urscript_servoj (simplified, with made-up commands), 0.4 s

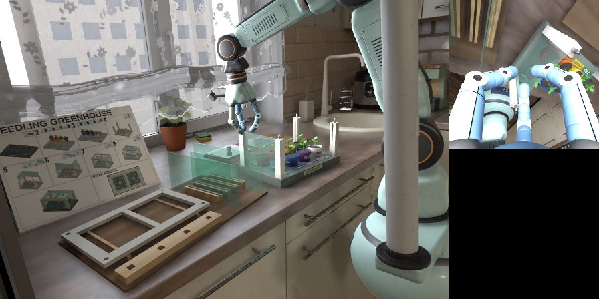R joints -18 9 100 -11 69 111, 426 97 183, 0 -15 -99, 1 -99 15, 24, tips 0 -19 146, 18 10 147, -18 10 147. Torso joints 304. Base. Camera -236 773 397, 72 -63 -28, -67 -74 -7
servoj([-0.3159, 0.1606, 1.7367, -0.1867, 1.2074, 1.9445])
rq_move(212)
set_thumb([0.000, -0.019, 0.146])
set_index([0.018, 0.010, 0.147])
set_middle([-0.018, 0.010, 0.147])
set_torso([0.304])
set_base([0.000, 0.000, 0.0000])

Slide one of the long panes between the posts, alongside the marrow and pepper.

servoj([-0.3642, 0.2560, 1.6563, -0.0473, 1.1405, 1.8106])
set_thumb([0.000, -0.020, 0.146])
set_middle([-0.018, 0.011, 0.147])
